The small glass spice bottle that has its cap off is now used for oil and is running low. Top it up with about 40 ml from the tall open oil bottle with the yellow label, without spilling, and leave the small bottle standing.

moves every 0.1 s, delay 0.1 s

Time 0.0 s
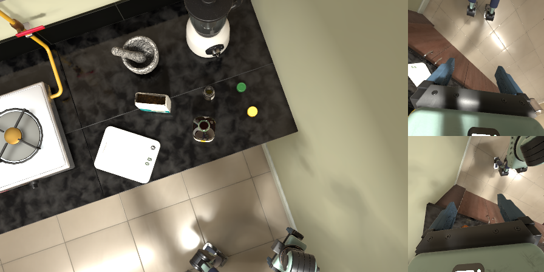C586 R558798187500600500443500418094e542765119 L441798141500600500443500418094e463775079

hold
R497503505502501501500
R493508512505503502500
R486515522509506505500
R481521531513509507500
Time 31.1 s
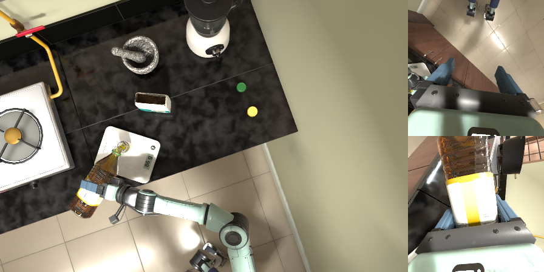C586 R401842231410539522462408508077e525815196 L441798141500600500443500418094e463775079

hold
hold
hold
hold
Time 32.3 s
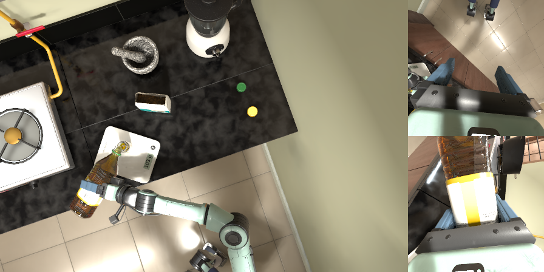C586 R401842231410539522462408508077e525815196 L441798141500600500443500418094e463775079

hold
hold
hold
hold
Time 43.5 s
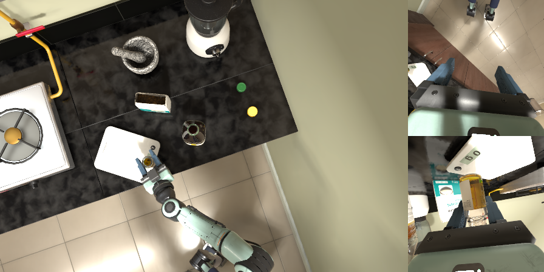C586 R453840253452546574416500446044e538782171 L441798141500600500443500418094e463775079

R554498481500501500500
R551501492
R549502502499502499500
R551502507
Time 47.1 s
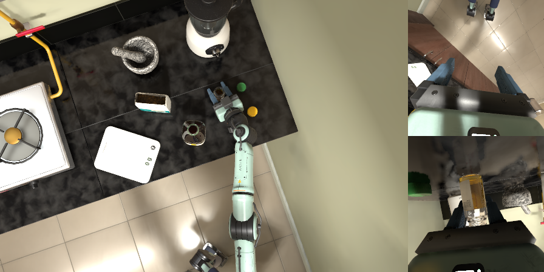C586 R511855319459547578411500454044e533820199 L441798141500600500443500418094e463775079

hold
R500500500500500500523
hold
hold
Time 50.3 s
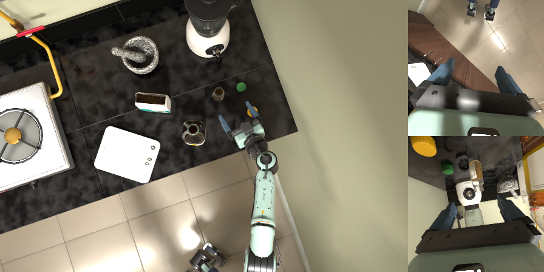C586 R526834295459547578411500454094e540787177 L441798141500600500443500418094e463775079

hold
hold
hold
hold
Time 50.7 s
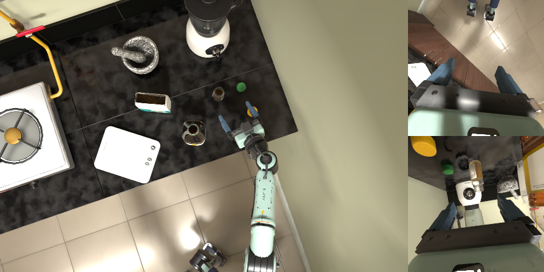C586 R526834295459547578411500454094e540787177 L441798141500600500443500418094e463775079

done
